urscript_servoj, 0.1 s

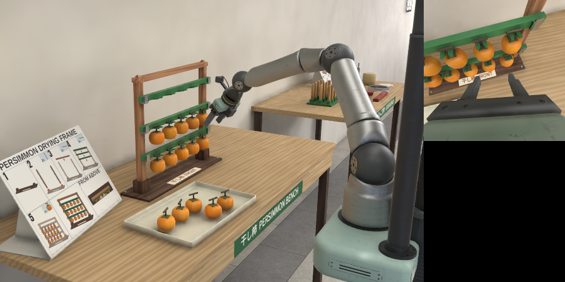R joints 57 46 51 83 -51 30 20, 708 -285 221, 63 -13 -77, -20 -98 0, 62. Torso joints 502. Base. Camera -226 1328 714, 48 -83 -29, -86 -50 0
servoj([0.9948, 0.8086, 0.8901, 1.4506, -0.8921, 0.5205, 0.3553])
rq_move(110)
set_torso([0.502])
set_base([0.000, 0.000, 0.0000])

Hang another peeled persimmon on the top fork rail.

servoj([1.0094, 0.7102, 0.8626, 1.6456, -0.9491, 0.4233, 0.4924])
set_base([0.000, 0.000, -0.0001])
